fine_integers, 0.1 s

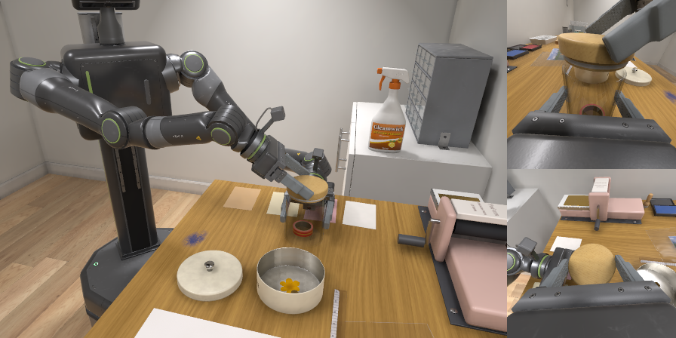R 719 252 146, 43 67 -61, 84 -54 0, 88. L 721 258 50, 69 -69 -21, -71 -70 0, 89. Camera 1254 -177 498, -79 44 -43, 49 87 0
71908,25230,14568,-21884,-11890,-10849,8781,72138,25762,5000,19638,-8193,15857,8936

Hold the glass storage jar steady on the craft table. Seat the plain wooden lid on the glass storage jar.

71811,25179,14575,-21879,-11895,-10858,7792,72125,25789,5153,19625,-8194,15865,7944
